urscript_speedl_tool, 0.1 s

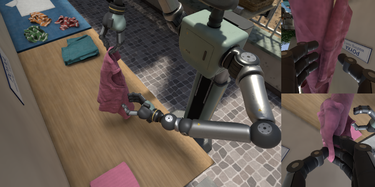R -133 512 673, -26 93 -28, 94 17 -29, 0, tips 0 -5 142, 23 11 147, 0 11 146, -23 11 147. L -68 777 588, -82 10 56, -56 1 -83, 36, tips 0 28 145, 23 -26 147, 0 -26 147, -23 -26 147. Base. Camera 1898, -1 77 64, 100 1 0

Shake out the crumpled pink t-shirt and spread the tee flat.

speedl(in_tool([0.000, 0.000, 0.000, 0.00, 0.00, 0.00]), a=5) # right
rq_move(255) # right
set_thumb([0.000, 0.000, 0.000]) # right
set_index([0.000, 0.000, 0.000]) # right
set_middle([0.000, 0.000, 0.000]) # right
set_ring([0.000, 0.000, 0.000]) # right
speedl(in_tool([0.000, 0.000, 0.000, 0.00, 0.00, 0.00]), a=5) # left
rq_move(182) # left
set_thumb([0.000, 0.000, 0.000]) # left
set_index([0.000, 0.000, 0.000]) # left
set_middle([0.000, 0.000, 0.000]) # left
set_ring([0.000, 0.000, 0.000]) # left
set_base([0.000, 0.000, 0.00])
